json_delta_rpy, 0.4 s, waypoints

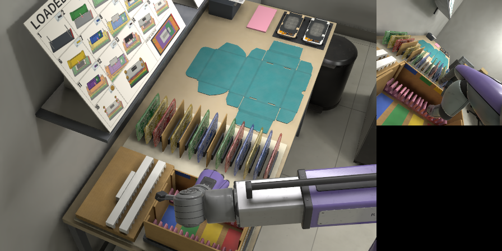R 551 253 161, 6 -19 -98, 28 -94 20, 39, tips 14 12 124, 16 84 123, 5 46 104, -9 31 78, -18 32 69. Base. Camera 180 757 1205, 42 -48 -77, -76 -65 0

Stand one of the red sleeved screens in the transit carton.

{"arm": {"position": {"x": 0.6, "y": 0.4, "z": 0.3}, "rotation": {"roll": 0.1, "pitch": 0.1, "yaw": 0.0}, "grip": 1.00, "thumb": {"thumb_x": 0.2, "thumb_y": -21.4, "thumb_z": -1.6}, "index": {"index_x": 6.8, "index_y": 19.5, "index_z": -3.5}, "middle": {"middle_x": 0.9, "middle_y": 58.3, "middle_z": 19.3}, "ring": {"ring_x": -0.3, "ring_y": -0.1, "ring_z": -0.4}, "little": {"little_x": 0.1, "little_y": 0.0, "little_z": 1.1}}, "base": {"forward": 0.3, "left": 0.4, "turn_left": 0.0}}
